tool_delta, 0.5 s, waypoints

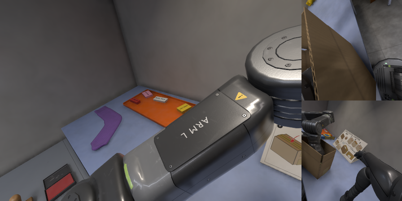R 421 201 -329, -18 91 38, 23 -33 92, 96, tips 14 -27 114, 21 121 114, 4 121 116, -13 122 112, -28 116 93. L 203 389 -155, -30 94 16, -83 -34 45, 60, tips 15 -9 125, 24 -84 125, 6 -84 125, -10 -41 61, -21 -39 56. Base. Head 64 24. Camera 1239, -10 49 87, 98 21 0

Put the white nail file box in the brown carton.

R500500500t501500500i500500500m500500500r500499500l499502498 L489573315500500498500t500499500i500501500m500501500r500501505l500500503 B500500500
